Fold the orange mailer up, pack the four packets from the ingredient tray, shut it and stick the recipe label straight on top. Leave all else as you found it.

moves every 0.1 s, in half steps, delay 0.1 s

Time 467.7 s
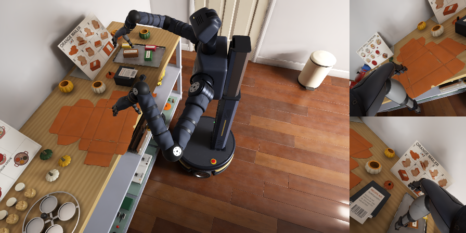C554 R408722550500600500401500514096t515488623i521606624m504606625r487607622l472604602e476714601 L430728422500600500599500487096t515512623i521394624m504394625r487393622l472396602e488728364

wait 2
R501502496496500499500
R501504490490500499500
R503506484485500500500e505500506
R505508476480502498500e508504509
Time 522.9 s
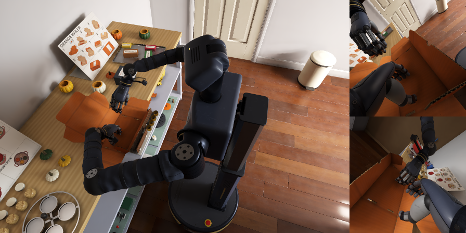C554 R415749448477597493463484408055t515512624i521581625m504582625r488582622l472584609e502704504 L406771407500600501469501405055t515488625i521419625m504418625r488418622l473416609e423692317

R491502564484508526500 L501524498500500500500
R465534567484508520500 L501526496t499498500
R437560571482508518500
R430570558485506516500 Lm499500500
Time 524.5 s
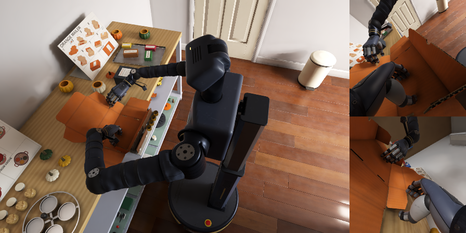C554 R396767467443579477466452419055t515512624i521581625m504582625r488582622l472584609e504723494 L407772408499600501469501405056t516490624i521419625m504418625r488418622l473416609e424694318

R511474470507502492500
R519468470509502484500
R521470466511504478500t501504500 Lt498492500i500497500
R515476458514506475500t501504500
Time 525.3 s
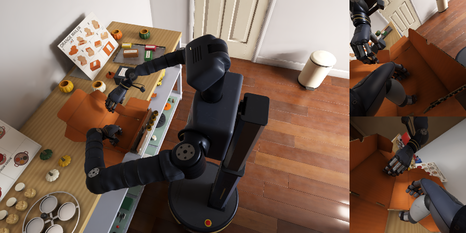C554 R402757450465593495452477415055t515512624i521581625m504582625r488582622l472584609e502707503 L407772407499600501469500405057t515489624i521417625m504418625r488418622l473416609e424694318

R473502452497514495500
R466508459494516500500
R460514465491516503500 Lt498491499m501501500
R459520477489514507500 Li501500500m501502500
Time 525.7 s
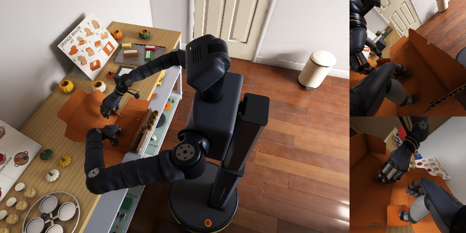C554 R397757440468595497443478421055t515512624i521581625m504582625r488582622l472584609e494705499 L407772407499600501469501405057t515489625i521417626m504417625r488418622l473416609e424694318

R464524487489512507500
R468524495492510506500 Li500501500
R473524500494508505500 Lm500502500
R483518501498506501500
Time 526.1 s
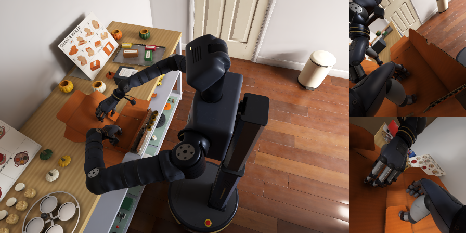C554 R390762437463593493438470428054t515512624i521581625m504582625r488582622l472584609e491710494 L406772407499600501469501405055t515488624i521417626m505418625r488418622l473416609e424694318

R491510502 Li500501500
R496506501500500500500 Li500502500
hold
R499502502t500503500i500497500m500498500r500497500l500498500
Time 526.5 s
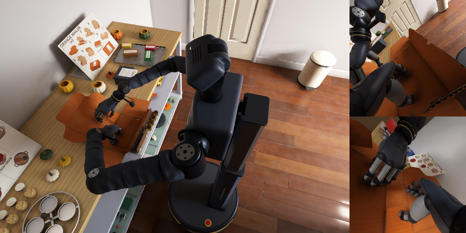C554 R389763437463593493436469429054t515513624i521581625m504582625r488582622l472584609e490711492 L407772407499600501469501405055t515487624i521417625m504418625r488418622l473416609e424694318

R521494515504490493500t500505500i500495500m500495500r500495500l500495500 Lt499493500m500501500
R548484529511478484500i500495500r500495500
R557478534514474481500t500504500i500495500m500496500r500495500l500495500 Lt499494500i500502500
R553482533514472481500t500504500i500495500m500496500r500495500l500495500 Lm499501500
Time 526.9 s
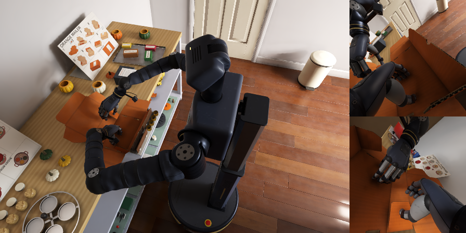C554 R396760441470595495442478421045t515517624i521576625m504577625r488577622l472580609e492709496 L407772407499600501469501405054t514487624i521417625m504418625r488418622l473416609e424694318

R535488529513474483500i500495500m500496500r500495500l500495500 Li500502500
R517494526512476487500t500504500i500495500m500496500r500495500l500495500e490476505
R507498525512476489500t500504500i500496500m500496500r500495500l500495500
R503502524509476490500t500504500i500496500m500496500r500495500l500495500 Li500503500
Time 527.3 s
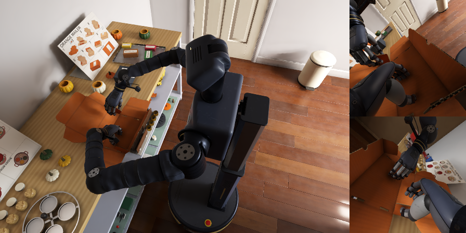C554 R404758447480598500457492410035t515522624i521570625m504572625r488571622l472573609e493703499 L407772407499600501469500405054t514487624i521418625m504419625r488418622l473416609e424694318

R498504520507478492500t500504500i500496500m500496500r500495500l500495500 Lt500494500m500500501
R499506516507478492500t500504500i500496500m500496500r500495500l500495500
R498508514508480494500t500504500i500495500m500496500r500495500l500495500 Lt500494500
R497510511505482497500t500504500i500495500m500496500r500494500l500495500
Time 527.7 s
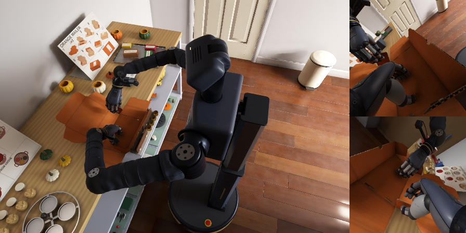C554 R405758451486599503473499404025t516526624i521565625m504567625r488564622l472567609e489701497 L407772408499600501469500405054t514488624i521418625m504419625r488418622l473416609e424694318

R498508506502488499500t499504500i500495500m500496500r500494500l500495500 Lt500495501m501499501
Rt499504500i500495500m500496500r500494500l500495500
Rt500505500i500495500m500496500r500494500l500495500 Lt500495500
Rt500505500i500495500m500496500r500494500l500495500 Lt500495500
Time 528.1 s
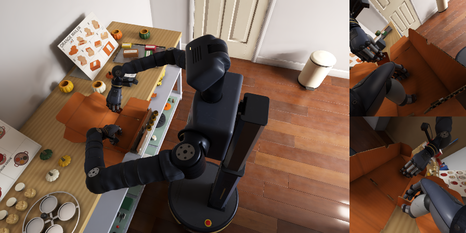C554 R405759452486599504480501402014t515531624i521558625m504562625r488557622l472560609e488701496 L407772408499600500469500405053t515487625i521420625m504419625r488418622l473416609e424694318

Rt500505500i500495500m500496500r500495500l500495500
Rt500505500i500495500m500496500l500495500 Lt500496500
Rt500505500i500496500m500496500 Lm500499501
Rt500501500i500499500m500496501 Li500500501m500498501
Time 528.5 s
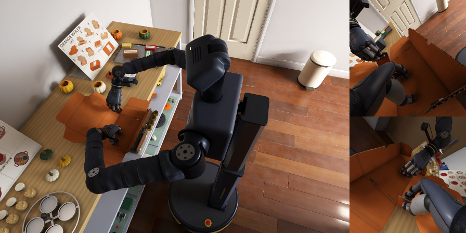C554 R405759452486599504480502402004t515537625i521553626m504557625r488551622l472554609e488701496 L407772408499600500469500405053t515487625i521420625m504419625r488418622l473416609e424694318

Rm500495500
Rt500502499i500498499m500497500r500499500l500499500 Li500499500
Rt501516495i499490497m500498498r500497500l500497500 Lm500498500
Rt504531486i498482492m500495496
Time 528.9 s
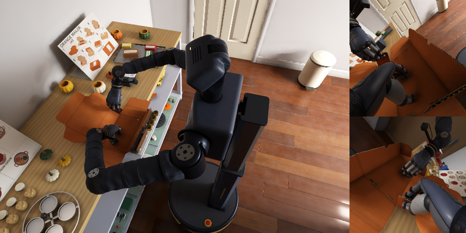C554 R405759452486599504480502402001t515537625i521553626m504552625r488550622l472552609e488701496 L406772407499600501469501405053t515487625i521419626m504418626r488418622l473416609e424694318

R495504503t506542475i497475487m500491494r501494497 Lt501497499i500499500
R493506504t505540476r501492496
R493506502i495474487m501492496l500499500 Lt501498499
Ri496474486 Lt501498500
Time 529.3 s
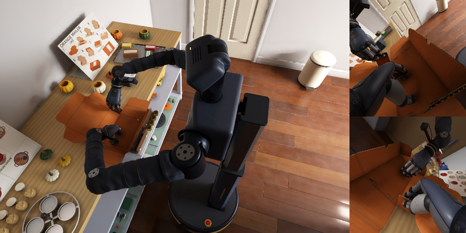C554 R405759452486599504480501402000t516540624i522553626m503551624r487549622l473550609e487701496 L406772407499600501469501405054t515487624i521419625m504418625r488418622l473416609e424694318

Rt505539477r503492496
Lt501498501i500499501m499498501
R499506504502500501500
R513508500505500510500
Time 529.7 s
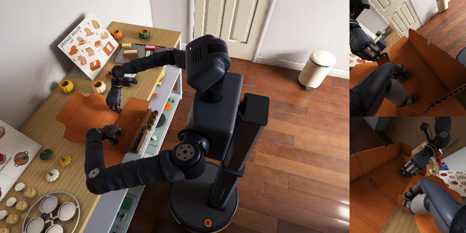C554 R405759452486599504480501402000t516541624i522553626m504551624r488549622l473549609e487701496 L407772407499600501469501405054t515487624i521419626m504418625r488418622l473416609e424694318

R527510494506502521500 Lt501499501i501498500
R533516487508510523500 Li501498500
R530522482508520523500t504539477r501493496 Lm500499500
R523524478506528521500 Li500497500
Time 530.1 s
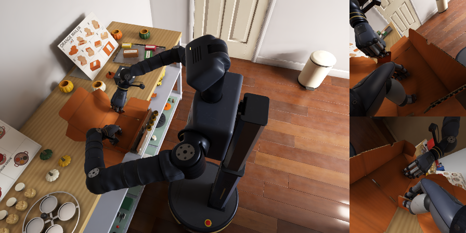C554 R410761450471595511475504403000t515540624i522552626m504551624r488549622l473549609e495702501 L407772408499600501469501405054t515487625i521419626m504418625r488418622l473416609e424694318

R516524475504532516500e526504512
R509524478502534513500 Lt501500500
R504524478503534511500m501492496r501492496l501498499
R503526478503536511500 Li500497500
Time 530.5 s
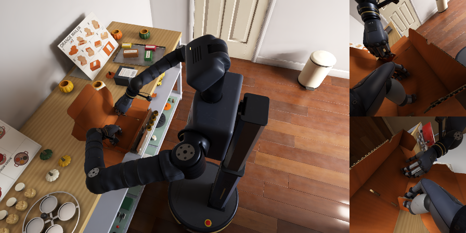C554 R412764445462589523453503412000t514540624i521552626m504552624r488551622l472549610e502704504 L407772407499600501469500405054t515487624i521419625m504418625r488418622l473416609e424694318

R500528479503538511500
R500526485500528506500 Lt501501501
R500526494498514501500 Li500496500
R501526498t506539477m500493496l505498499 Lm501500501
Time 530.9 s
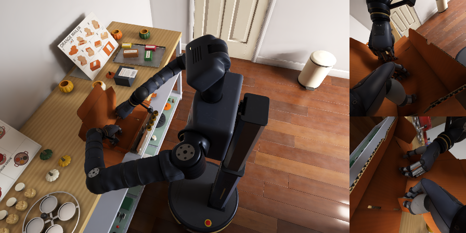C554 R412766442460585535435500424000t514540624i521552626m505552624r487550621l470549609e503714499 L407772407499600501469500405054t515487624i521419625m504417625r488418622l473416609e424694318

R501528502 Lt501502500
R499528504
R497526503i497472486m500494498r501495498l499500500 Li500499500
L500526494
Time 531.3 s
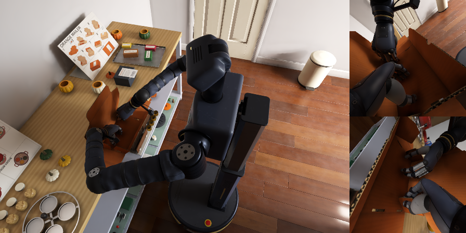C554 R413769441459585534434499424000t515541624i521553626m505551623r487548621l474548609e504716498 L407772408499600501469500405055t515488624i521417625m504418625r488418622l473416609e424694319

R498526506t507540476i497474486m500492496r501496498
Li500500501
Li500501500
L500522494t502507500i500496500m500494500r500496500l500495500
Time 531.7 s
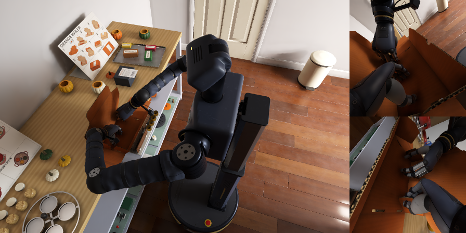C554 R413769441459585534434499425000t515541624i521553626m504551623r487549621l473548609e504717498 L407772408499600501469501405055t515488624i521416626m504418625r488418622l473416609e424694318

L497500489t502517500i500486500m500484500r500487500l500489498
L494472484t502526499i500476498m501476500r500482500l499485495e498476480
L488444484t500522497m501474498r500481500l500488495e495460475
R502526507 L489432482500496500500t499509498i500492498m500489499l499491495e497456468
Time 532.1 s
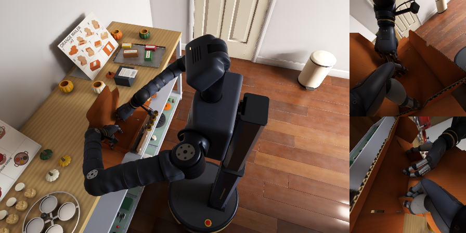C554 R412769441459585534434499425000t515541623i521554626m504551623r488548621l473548609e504716498 L406768405500600501469501405093t517505625i521396625m505398626r488402622l472402606e424692316

L494426471502478499500t498508497i500501500m499499500e505450441
L501422461507460498500m499504501e513436421
Re502500499 L511440455509450498500t499501499e520432420
L515462457511448499500t500498501e525434430
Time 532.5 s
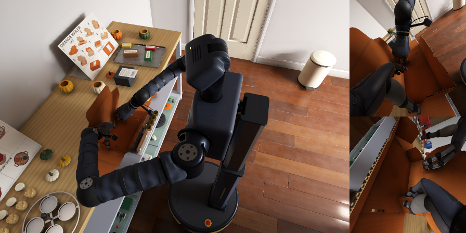C554 R412769441459585534434499425000t515541623i521554626m504551623r487549621l473548609e504716498 L407751398499600504490504401096t515515622i521395624m504393625r487393622l472399604e425680304

L517482457509450497500t500498501e527452439
L520492456507454496500e530488436
L521498450507454496500e540534422
Re501506496 L520498441507450498500e552554417
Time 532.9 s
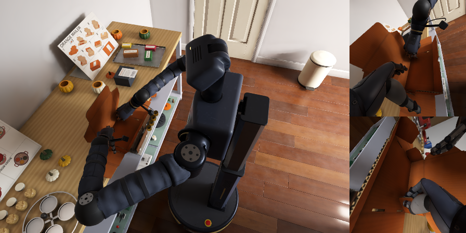C554 R413769441460585534434499425000t515541623i521554626m504551623r487549621l473548609e504716498 L412746388497599511527511404096t515512623i521395624m504393625r488393622l472399604e431671289

L521502437507448498500e557550423
L519500443508448500500
L520504448508452500500
L518506447510454501500
